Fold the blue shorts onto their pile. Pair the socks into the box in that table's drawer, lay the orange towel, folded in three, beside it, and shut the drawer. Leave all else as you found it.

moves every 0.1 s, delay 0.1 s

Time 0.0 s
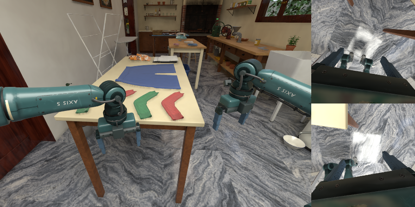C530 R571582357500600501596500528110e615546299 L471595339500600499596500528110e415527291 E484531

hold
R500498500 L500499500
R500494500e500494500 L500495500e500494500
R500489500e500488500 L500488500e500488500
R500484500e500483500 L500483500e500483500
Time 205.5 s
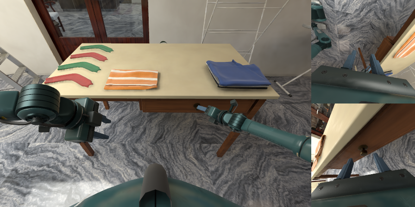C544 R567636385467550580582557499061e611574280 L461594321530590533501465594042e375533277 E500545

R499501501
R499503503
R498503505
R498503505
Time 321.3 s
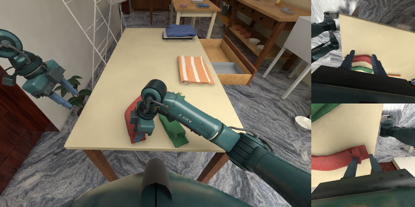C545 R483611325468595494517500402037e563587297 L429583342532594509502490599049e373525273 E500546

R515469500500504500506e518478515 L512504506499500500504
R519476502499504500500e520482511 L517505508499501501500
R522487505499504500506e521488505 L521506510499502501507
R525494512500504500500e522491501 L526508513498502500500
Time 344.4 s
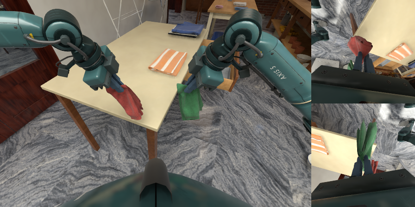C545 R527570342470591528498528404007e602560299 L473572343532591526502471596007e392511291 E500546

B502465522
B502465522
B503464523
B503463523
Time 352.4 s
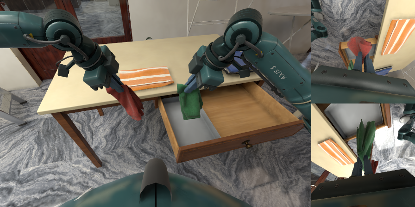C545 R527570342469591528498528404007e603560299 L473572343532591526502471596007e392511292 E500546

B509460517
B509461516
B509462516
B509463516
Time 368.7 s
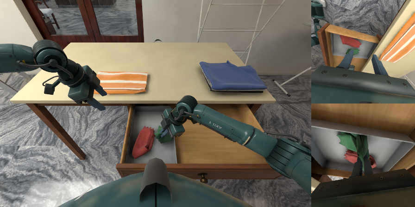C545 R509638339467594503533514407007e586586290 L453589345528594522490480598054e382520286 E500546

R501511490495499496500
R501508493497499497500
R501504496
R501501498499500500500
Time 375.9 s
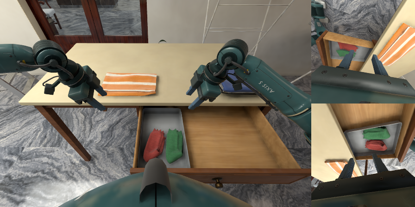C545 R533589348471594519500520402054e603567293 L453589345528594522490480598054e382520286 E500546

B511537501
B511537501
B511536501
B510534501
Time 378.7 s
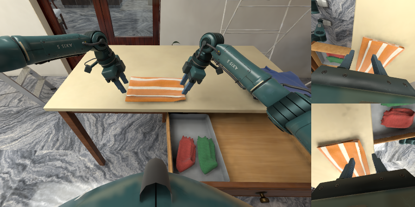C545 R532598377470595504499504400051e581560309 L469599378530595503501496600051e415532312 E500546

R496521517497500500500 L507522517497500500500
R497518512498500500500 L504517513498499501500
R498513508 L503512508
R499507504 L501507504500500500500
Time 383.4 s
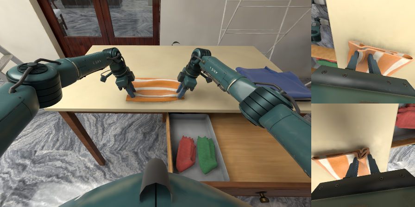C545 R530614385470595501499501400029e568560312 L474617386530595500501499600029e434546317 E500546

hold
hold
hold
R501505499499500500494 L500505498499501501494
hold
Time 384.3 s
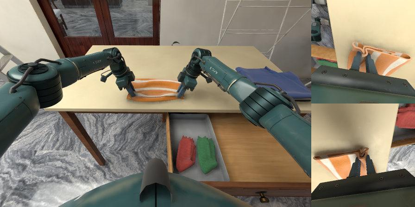C545 R530614385470595501499501400016e568560312 L474617386530595500501500600016e435546317 E500546

R501505500499500499493 L500506499499500501493
hold
R501505500499500500494 L499505499499501500495
R501505500499500500494 L499505499499501500495
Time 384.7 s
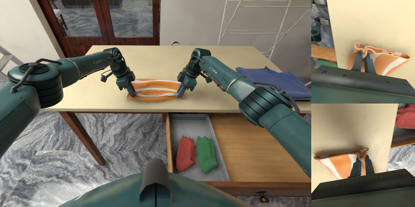C545 R530614385470596501499501400012e567560312 L475617386529596500500500600009e435546317 E500546

R501505500499500500494 L499506499499500500495
L499506499499500501495
hold
R501504500
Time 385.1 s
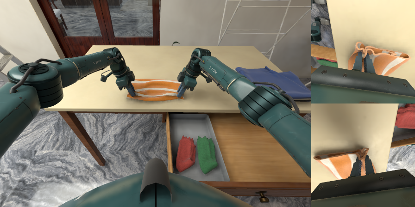C545 R530614385470595501499500400012e567560312 L475617386530595500501500600008e435546317 E500546

hold
R501505500
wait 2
R501501500500500499500 L499502499500500500500
R501497500501500499500 L499497498501500500500
R502491501502501500500 L499491499502500500500
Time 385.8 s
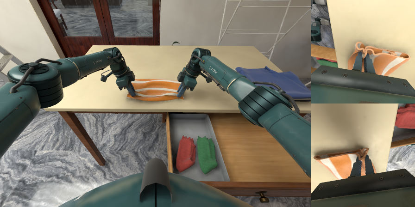C545 R530614385470595501500501400012e567560312 L474617386530595500501500600008e434546317 E500546

R502485501504501500500 L499484500503500501500
R502479501505500500500 L499477500505500501500
R501475501506500500500 L499473499506501500500
R500471500507500500500 L499470499506501500500
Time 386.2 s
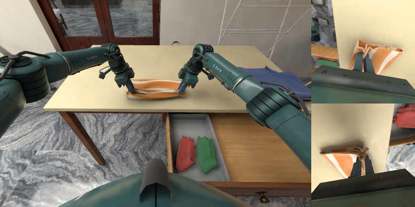C545 R531607385471595506499506400011e574559311 L474609385529595506501494600006e425538316 E500546

R500469499507500500500 L499469499507500500500
R500468497507500500500 L500468497507500500500
R500468496507500500500 L500469495507500500500
R500471495507500500500 L500471494507500499500
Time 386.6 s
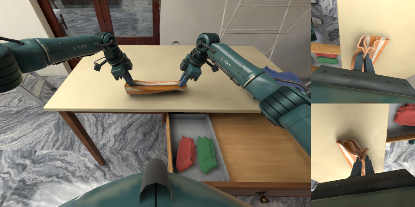C545 R531593384471594516499517401011e582557309 L474595385529594515501484599006e417529313 E500546

R500473494507500500500 L500473493507500499500
R500476493507500500500 L500476493507500500500
R500479492506500500500 L500480491506500500500
R500483488504500500500 L500483488
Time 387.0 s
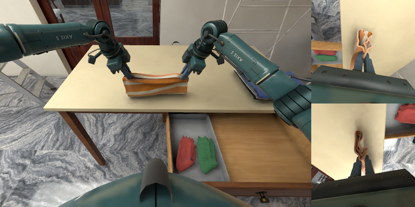C545 R531583381471592526499526404011e588556308 L474584382530592525501473596006e410523309 E500546

R499483484503500500500 L500484484502501500500e488484490
R500485480502500500500 L500485479502501500500e486483488
R500486475502500500500e513504492 L501486475502500500500e484487487
R500488472502500500500 L500488472502500500500
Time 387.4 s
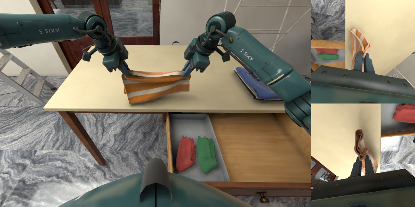C545 R531576374472591529498530405011e593556305 L474578374530591528501470595006e404517304 E500546

R500490470502499500500 L500490470502500500500
R500492471502499500500 L500493471502500500500
R500494475 L500495474
R499497481 L500497481
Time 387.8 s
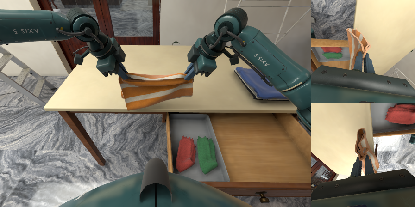C545 R531572363471590532499533406011e598557302 L474574363530590531501467594006e398514300 E500546

R499499486500500500500 L500499487
R500500493501500500500 L500499493501500500500
hold
R500500500
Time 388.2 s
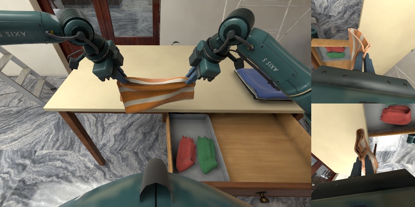C545 R530571357471590533499534406011e601557300 L474573357530590532500466594006e395513297 E500546

hold
hold
hold
hold
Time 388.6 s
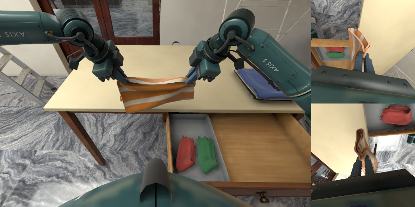C545 R530571357471590533499534406011e601557300 L474573357530590532501466594006e395513297 E500546

hold
hold
hold
hold
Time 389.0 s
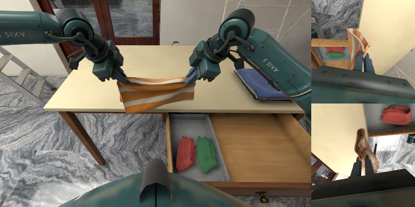C545 R530571357471590533499534406011e601557300 L474573357530590532501466594006e395513297 E500546

hold
hold
hold
hold
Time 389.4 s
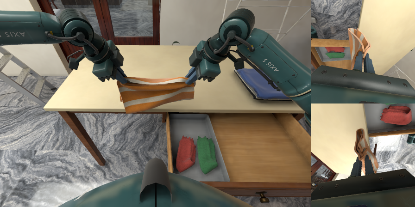C545 R530571357471590533499534406011e601557300 L474573357530590532501466594006e395513297 E500546

hold
hold
hold
hold
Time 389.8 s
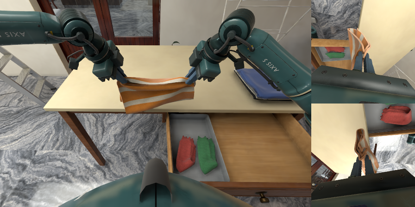C545 R530571357471590533499534406011e601557300 L474573357530590532501466594006e395513297 E500546

hold
B500499500
B499497500
B499494500
B498491500
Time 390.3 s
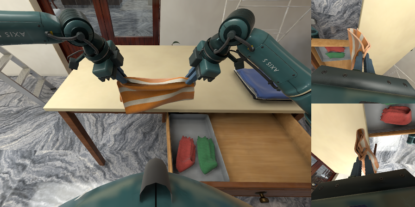C545 R530571357471590533499534406011e601557299 L474573357530590532501466594006e395513297 E500546

B498488500
B497486500
B496483500
B495480501
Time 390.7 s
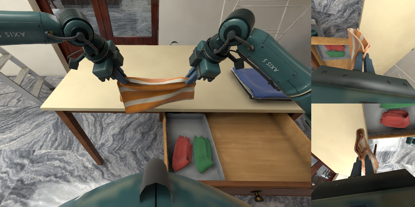C545 R530571357471590533499534406011e602557299 L474573357530590532501466594006e396513297 E500546

B495478501
B495475500
B495473500
B494470500
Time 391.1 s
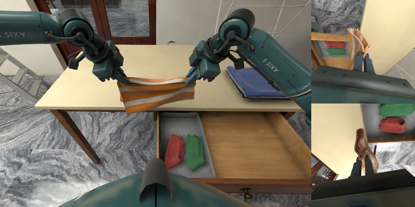C545 R530571357471590533499534406011e602557299 L474573357530590532501466594006e397513297 E500546

B493469501
B493467501
B493466501
B492463500
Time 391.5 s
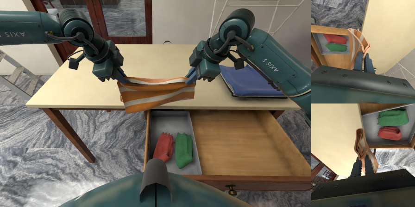C545 R530571357471590533499534406011e601557300 L474573357530590532501466594006e395513297 E500546

B492462500
B492462501
L500500500 B492461501
B492460501
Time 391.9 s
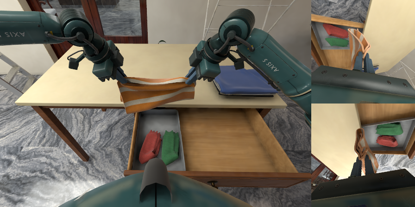C545 R530571357471590533499534406011e603557299 L474573357530590532501466594006e397513297 E500546

B492460500
B491459500
B491459500
B491460501
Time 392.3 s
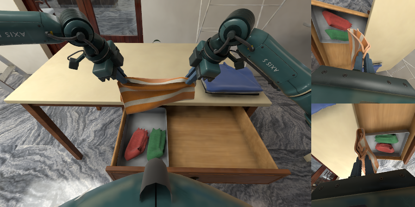C545 R530571357471590533499534406011e603557299 L474573357530590532501466594006e397513297 E500546

B492460501
B492461501
B492462501
B492464500
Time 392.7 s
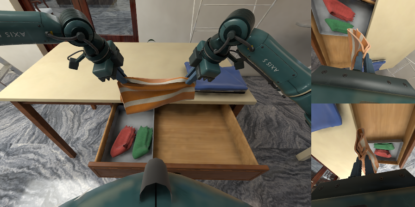C545 R530571357471590533499534406011e602557299 L474573357530590532501466594006e397513297 E500546

B493465500
B493466501
B493468501
B493470500
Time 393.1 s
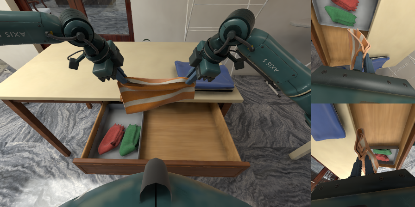C545 R530571357471590533499534406011e602557299 L474573357530590532501466594006e397513297 E500546

B494471500
B495473501
B495477501
B496480500
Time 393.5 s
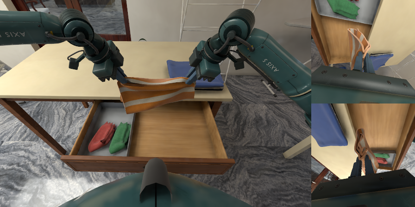C545 R530571357471590533499534406011e601557299 L474573357530590532501466594006e396513297 E500546

B496482500
B497484500
B497487500
B498490500
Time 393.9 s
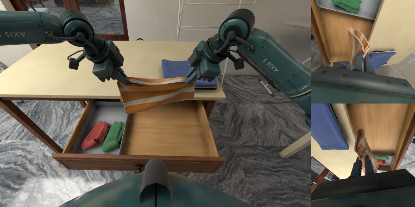C545 R530571357471590533499534406011e600557300 L474573357530590532501466594006e395513297 E500546

B498493500
B499496500
hold
hold
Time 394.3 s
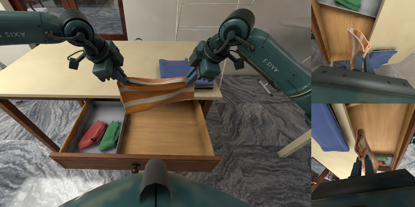C545 R530571357471590533499534406011e600557300 L474573357530590532501466594006e395513297 E500546

R500503502501500500500 L500503502501500500500
R500506504502500500500 L500505505502500500500
R501509507503500500500 L500509508503500500500
R500512509504500500500 L500512510503501500500
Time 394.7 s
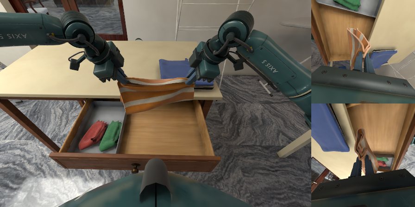C545 R530573358471590534499535406011e601558299 L474575358530589534501465593006e396514298 E500546

R501516511505500500500 L500516512504501500500
R501518513505500500500 L500519514505500500500
R501520513505501500500 L501520514505500500500
R500521513506501500500 L501520514505501500500
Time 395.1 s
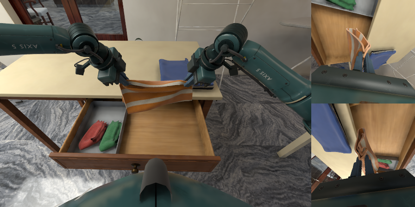C545 R531580363471587539499541409011e601562297 L474582364530587539501459591006e397518300 E500546

R500520511506500500500 L500520513506501500500
R500521511506500501500 L500521512506500500500
R501521511505500501500 L500521511505500500500
R501521510505500500500 L500521511504500500500e506508506
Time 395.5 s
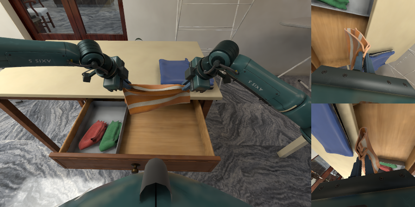C545 R531589368471584546498547412011e601566295 L474591369531584545502452588006e399523303 E500546

R500522510505500500500 L499522510504500500500
R500523509504500500500 L500523510504500500500
R500524509504500500500 L499524509504500500500
R500523508504500500500 L500523508504500500500
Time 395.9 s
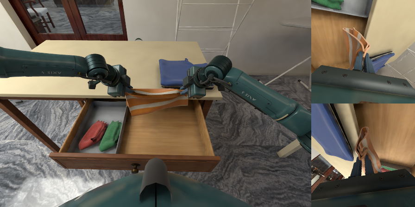C545 R531599372471581550498552415011e600571293 L475601373531581549502448585006e401528305 E500546

R500523506504500500500 L500523506504500500500
R500524504504500500500 L500523504503500500500
R500525503 L500524503502500500500
R500525501 L500525502
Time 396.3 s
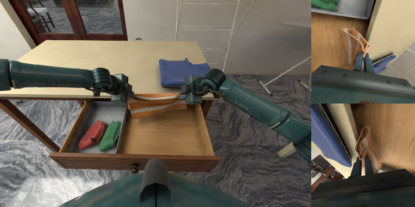C545 R531609374471579554498556417011e600575291 L475611375531579553502444583006e403535306 E500546

R500522500 L499523501
R500520497499500500500 L499520498499500500500e504509502
R500516490 L500516490e502505501
R500514482498500500500 L500514482498500500500e497506498
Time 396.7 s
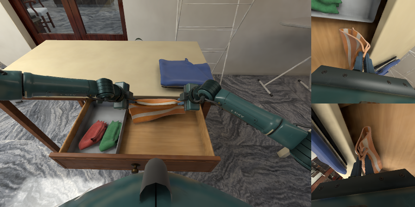C545 R531618374471579554498556417011e599578289 L474620375531579552502445583006e404539307 E500546

R500512477498501500500 L499513477497500500500
R500512475497500500500 L499512475497500500500
R500512477495500500500 L500512477496500501500
R500513478493500500500 L500514478493500501500
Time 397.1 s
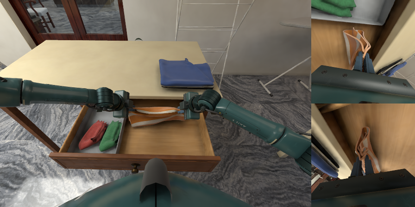C545 R531624364471581551498552415011e602580284 L474625365531581549502448585006e401542305 E500546

R499514479492500500500 L500515479492500500500
R499514480492500500500 L499514480492500500500
R500512483493500500500 L499512483493500500500
R501510485494500500500 L500510486494500500500
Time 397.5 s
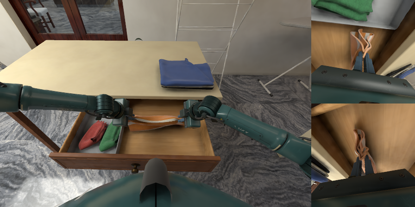C545 R530630356471586542498543410010e603581282 L474631357530586540502457590006e401543305 E500546

R500507489495500500500 L500508489495501500500
R500505492496500500500 L500505492
L500503496498500500500
hold
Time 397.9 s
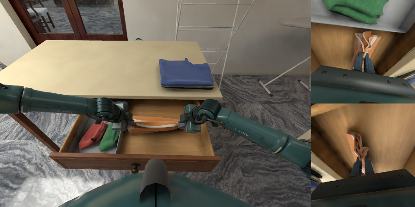C545 R530632351471589536498537407010e603581282 L474634353531589535502462593006e401544305 E500546

R500500500
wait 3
R500501498499500500500 L500501498499500500500
R500503495497500500500 L500502495498500500500
R500504494496500500500 L500503494497500500500e502495502
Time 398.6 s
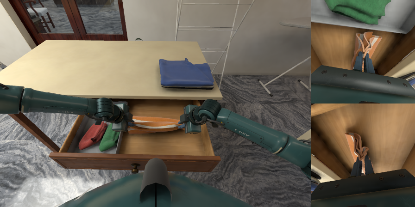C545 R530633351471589535498536407010e603582282 L474635352530589534502464593006e401544305 E500546

R500503494496500500500 L499504494496500500500e504497503
R500503495497499500500 L500503495496500500500
R501503495497499500500 L500504495496500500500
R501504494496500500500 L500504495496500501500
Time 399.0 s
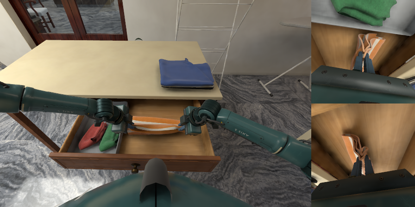C545 R530634349471591531498531405010e603582282 L474636350530591529502469595006e402543305 E500546

R501505494496500500500 L500504495496500501500
R500505495496500500500 L499504496496500500500
R500505496496500500500 L499504496496500500500
R500505496496500500500 L500504495496501500500
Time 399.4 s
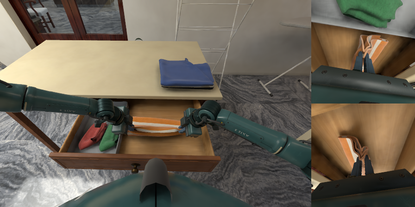C545 R531636346471592526498527404010e603582282 L474638348530592525502474596006e402543306 E500546

R501505496496500499500 L500505495496501500500
R501504495496500499500 L500505496497500500500
R500505496496500500500 L500505496496500500500
R500506497496500500500 L500505496496500500500
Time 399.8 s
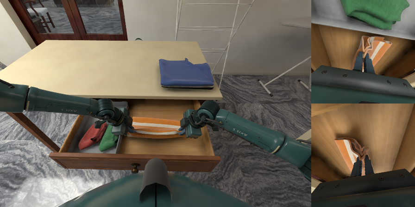C545 R531638344471594520498520402010e602582282 L474640346530593519502479598006e403544306 E500546

R500506497495500500500 L499506497496500500500
R500505497496500500500 L499506497496500500500
R501505497496500500500 L500506497495500500500
R501506496495500500500 L500505498495500501500
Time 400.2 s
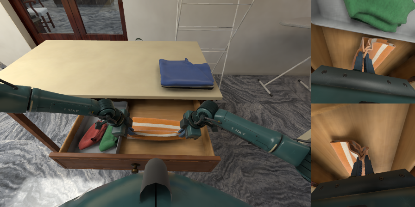C545 R531640343471595515498515401010e601582283 L473642345530594514502485599006e404545307 E500546

R500506497496500500500 L499505498496500501500e504501502
R500506498496500500500 L499506498496500500500e504501502
R501506498496500500500 L499506498496500500500
R501506499496500500500 L500506498496500500500
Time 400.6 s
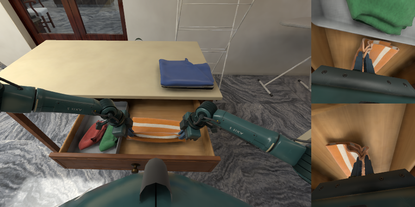C545 R531643342471595509498508400010e599583284 L473645344530595507502492600006e406547308 E500546

R500505499496500500500 L500506498496500500500
R500505499496500500500 L500506498496500500500
R501506499496500500500 L499506499497500500500
R501506499497500500500 L500505499497500500500
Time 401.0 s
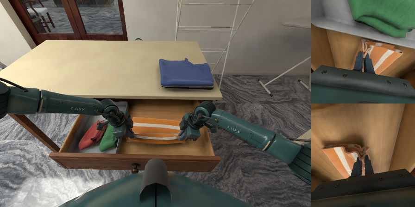C545 R531645342471596504498503400010e598584284 L473647343530595503502497600006e407549308 E500546

R500504499498500500500 L500503499
hold
hold
hold
